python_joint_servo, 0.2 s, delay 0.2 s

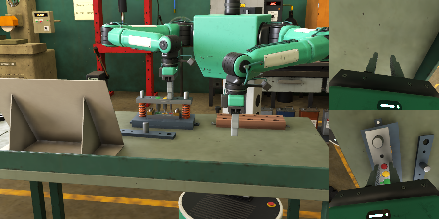R joints 93 29 -94 111 -88 87 -31, 507 -63 124, 0 0 -100, 92 39 0, 23. L joints 92 41 -98 76 93 -84 -32, 707 302 95, 0 0 -100, 92 39 0, 32. Torso joints 633. Base. Camera 1749 728 474, -80 -53 -27, -55 84 -2
right.servo_j([1.627, 0.507, -1.633, 1.935, -1.541, 1.518, -0.548])
right.gripper.move(0.023)
left.servo_j([1.611, 0.708, -1.711, 1.320, 1.625, -1.459, -0.560])
left.gripper.move(0.032)
torso.move(0.633)
base.move(0.000, 0.000, 0.000)

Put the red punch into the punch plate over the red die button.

right.servo_j([1.638, 0.510, -1.621, 1.926, -1.526, 1.524, -0.534])
right.gripper.move(0.029)
